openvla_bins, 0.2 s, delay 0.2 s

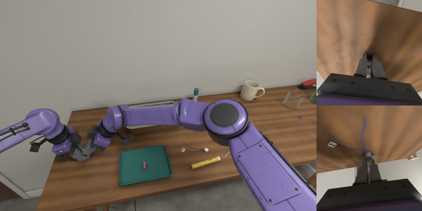R -274 172 602, -68 65 35, 19 61 -77, 11. L -304 198 615, 26 72 65, -18 -62 76, 16. Base. Head -11 39. Camera 557, 0 -78 -63

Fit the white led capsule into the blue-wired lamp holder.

128 129 129 128 128 128 16 128 128 128 128 128 128 32 128 128 128 128 128
